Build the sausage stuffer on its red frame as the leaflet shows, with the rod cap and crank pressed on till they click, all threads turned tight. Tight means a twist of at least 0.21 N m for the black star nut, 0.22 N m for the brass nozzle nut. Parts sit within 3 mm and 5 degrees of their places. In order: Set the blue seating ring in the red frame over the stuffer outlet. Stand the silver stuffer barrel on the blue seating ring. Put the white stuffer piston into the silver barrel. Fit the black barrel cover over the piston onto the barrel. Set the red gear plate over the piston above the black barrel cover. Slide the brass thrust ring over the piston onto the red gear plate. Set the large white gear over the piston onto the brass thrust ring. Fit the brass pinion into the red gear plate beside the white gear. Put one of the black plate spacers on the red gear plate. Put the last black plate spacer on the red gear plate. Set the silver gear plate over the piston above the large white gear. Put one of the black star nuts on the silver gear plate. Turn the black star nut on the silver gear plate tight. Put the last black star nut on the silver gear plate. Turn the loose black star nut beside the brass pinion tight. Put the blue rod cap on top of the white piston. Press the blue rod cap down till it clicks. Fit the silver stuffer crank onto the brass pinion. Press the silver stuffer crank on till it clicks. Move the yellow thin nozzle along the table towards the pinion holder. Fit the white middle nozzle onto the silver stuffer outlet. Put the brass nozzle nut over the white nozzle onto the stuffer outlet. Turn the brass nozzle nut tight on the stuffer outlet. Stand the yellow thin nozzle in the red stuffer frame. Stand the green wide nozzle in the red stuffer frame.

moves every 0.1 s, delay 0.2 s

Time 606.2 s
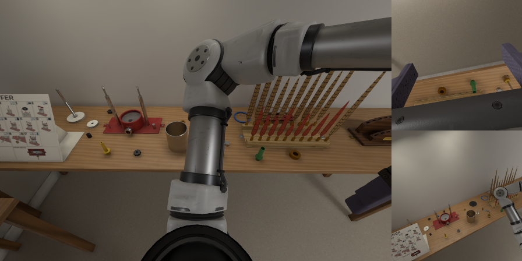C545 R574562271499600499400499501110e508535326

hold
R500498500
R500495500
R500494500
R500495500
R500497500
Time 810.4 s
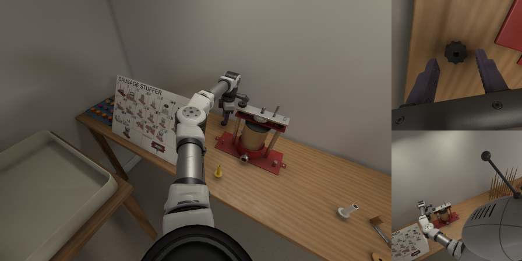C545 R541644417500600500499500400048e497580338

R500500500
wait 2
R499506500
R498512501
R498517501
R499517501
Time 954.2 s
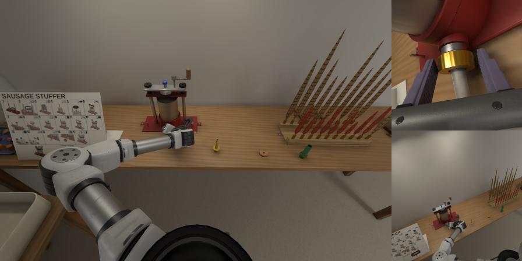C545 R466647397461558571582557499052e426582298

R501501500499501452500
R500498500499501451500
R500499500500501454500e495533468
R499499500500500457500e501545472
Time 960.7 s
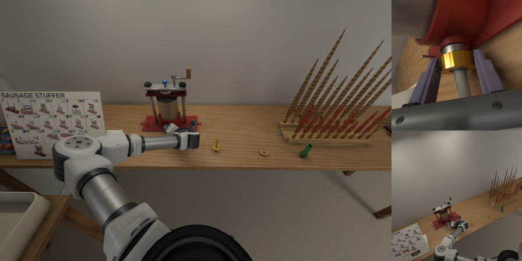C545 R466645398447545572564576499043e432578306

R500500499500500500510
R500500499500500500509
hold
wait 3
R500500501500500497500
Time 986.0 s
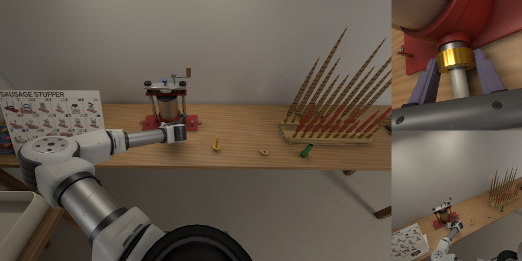C545 R465646398466562571587549499044e426570298

R504497500500501501500
R503497500500501507500
R503497500501501513500e512493515
R503497500501501511500
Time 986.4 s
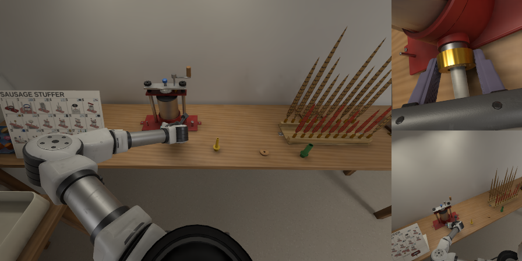C545 R465646398463560571585553499043e428569300

hold
hold
R503498500500500503510
R503498500500500503508
hold
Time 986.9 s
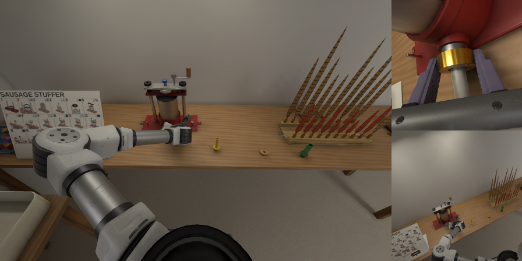C545 R465645398459557571580559499044e430568303

hold
hold
hold
hold
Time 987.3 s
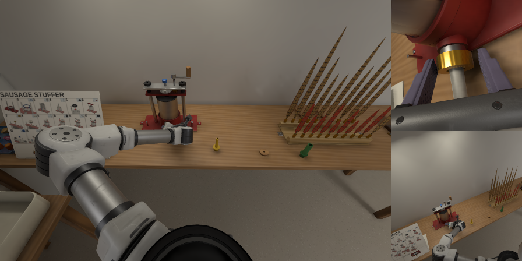C545 R465645398458556571579561499052e431568304

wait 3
R503496495
R506491489
R511485482
R516482478498500499500
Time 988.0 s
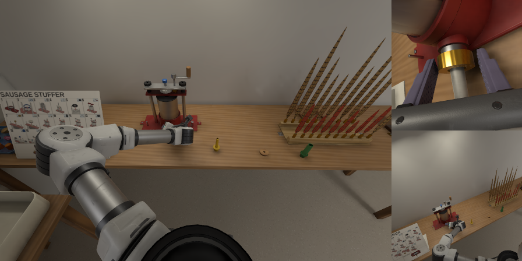C545 R466644397458556571579561499052e430567303

R525485481490499497500
R532490486482498494478
R539493489476497492500
R542492488473496491500
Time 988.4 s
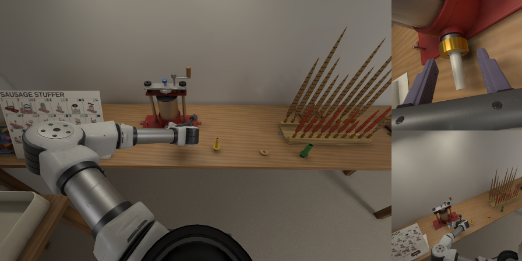C545 R472638390458561568580560496052e431562302

R544491488472496490500
R544491487472496490500
R545490486471496490500
R546489485471496491500
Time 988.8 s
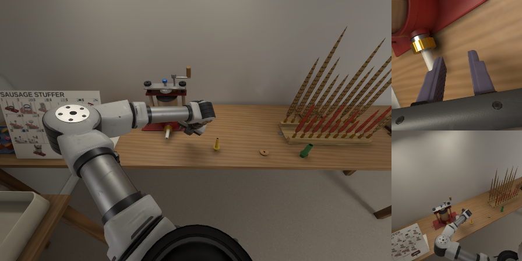C545 R492634384466587535588542480030e442558313

R545488486471496491500
R544488486472496491500
R543489486473496492500
R540491487475497493500e540505521
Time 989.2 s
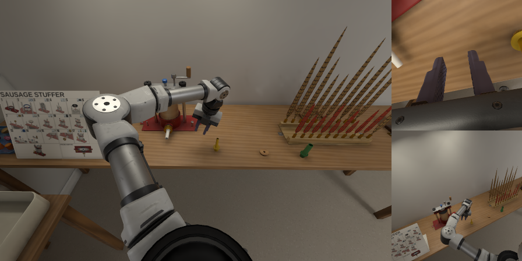C545 R511629379477597494594520472030e457562325

R530501491480497494500e532505515
R519510495487498496500
R509515497493499498500
R504511499
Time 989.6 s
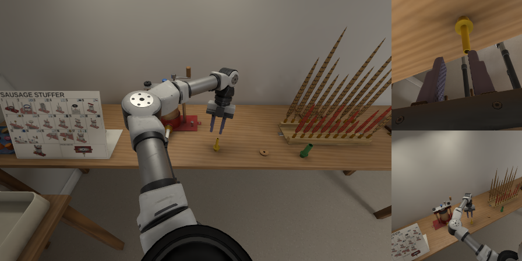C545 R524626374487593465596503472030e468564331

R501506499
R500502500
hold
hold
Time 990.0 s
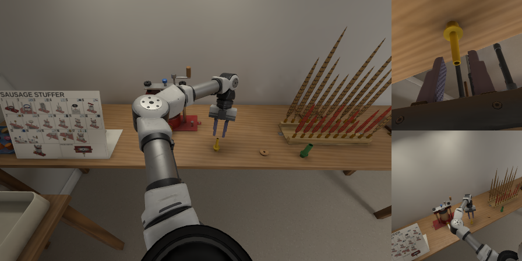C545 R527631373489591459596500473030e471567332

hold
R499503498
R497508495
R497513493
R498514493
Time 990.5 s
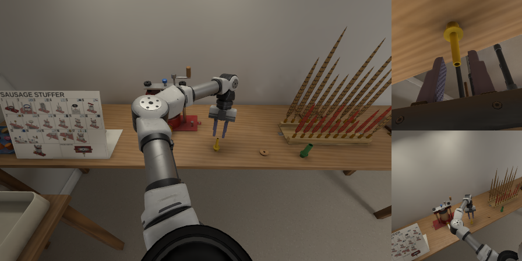C545 R527633373489591459596500473030e470568332

R498512495
R499508497
R499504498
hold
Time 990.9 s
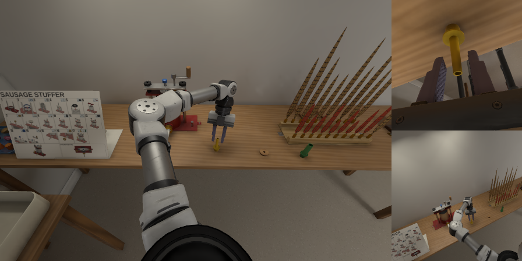C545 R526637370489591459596500473030e468570331

R500500500
R500500500500500500470
hold
R500500500
hold
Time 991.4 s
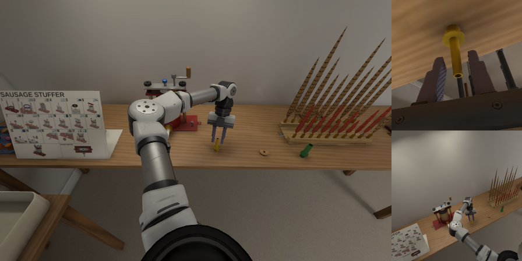C545 R526638370489591459596500473029e468570331

hold
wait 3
R500494500
R499488500
R495485502501504498500
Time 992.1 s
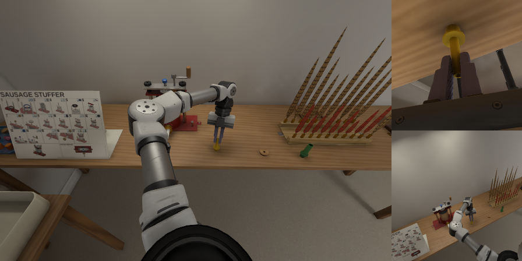C545 R526638370489591459596500473011e468570331

R489487505502509496500
R479490508503515494500
R472493511505520493500
R468494512505524492500
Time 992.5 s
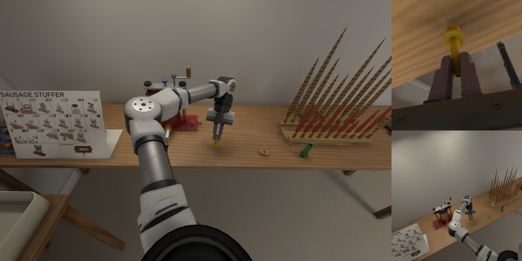C545 R523632371489592462594497465011e464567329

R466494513505526492500
R465494513506526492500
R465494514506526493500
R466494514506527494500
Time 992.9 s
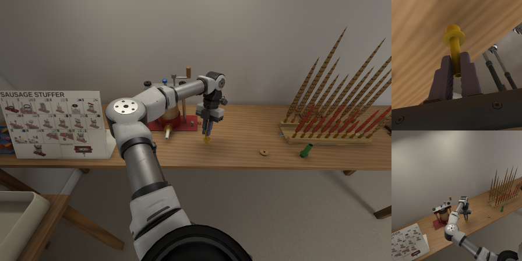C545 R509630377488596473575491434011e454565324

R466494513505528495500
R465493513505528496500
R465493513506527497500
R466494514506527498500
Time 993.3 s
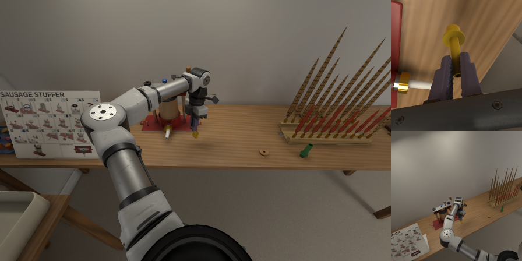C545 R495627382489598485543492410011e445564317

R466494514506528499500
R466493514506528499500
R465493513505528500500
R465494513505527501500
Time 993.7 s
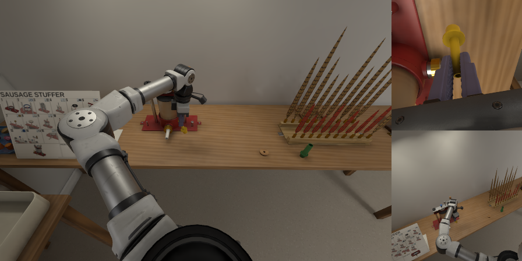C545 R480624388488599499505499400011e438564310

R466494514506527502500
R466493513506528503500
R466493513506528504500
R465493513506527505500
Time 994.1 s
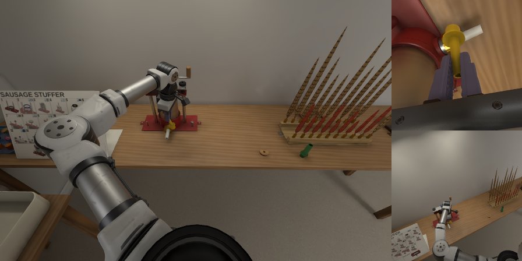C545 R466622394489599511466507406011e432564304

R465493514505527506500
R465493514505527507500
R466493513506527507500
R466493513506526508500
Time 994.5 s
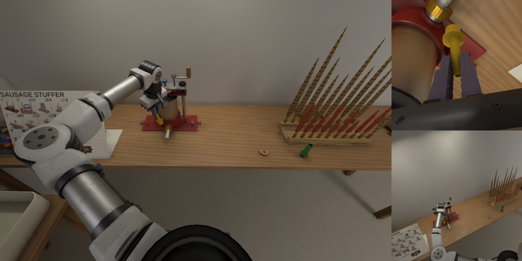C545 R451619399488597523432509428011e428564299

R467495513506526509500
R470503512505523509500
R475513510504519507500
R483521506503513505500
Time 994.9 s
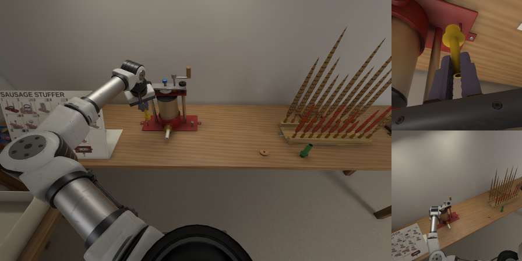C545 R437616405489593536409505459011e425566295

R491524503502507503500
R497519501
R499512501500501501500
hold
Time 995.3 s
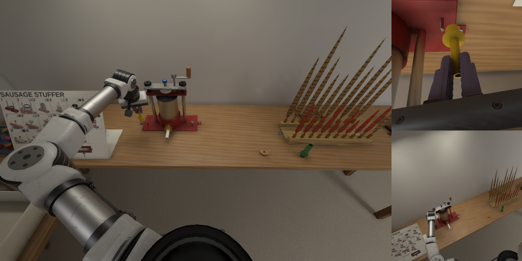C545 R431625407489591541403500474011e423572293

R500501500500500500500
hold
hold
hold
R504500503e502495504
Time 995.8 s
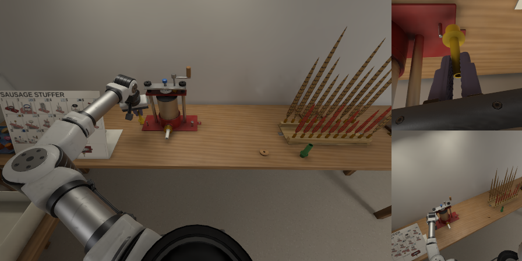C545 R431627407489591541403499475011e423572293

R507500507e504495506
R510500510e506499510
R511503510
R508503508
R504506504
